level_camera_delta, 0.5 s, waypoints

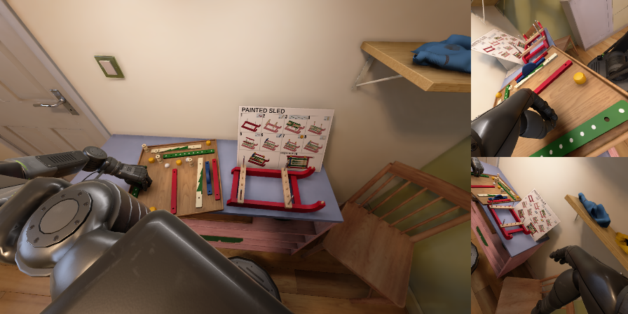R 599 238 90, 0 100 0, -35 0 94, 96, tips 15 -12 123, 21 106 124, 4 106 125, -13 107 122, -28 104 102. L -410 620 360, 0 100 -1, -99 0 -12, 0, tips 15 -43 124, 23 -50 125, 6 -50 125, -10 -43 56, -22 -42 51. Base. Head 34 49. Camera 649, 0 75 66, 100 0 0

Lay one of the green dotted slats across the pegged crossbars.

R500500500 L468462497t500498500i500501500m500501499r500501504l501502504 B500500500 E499500
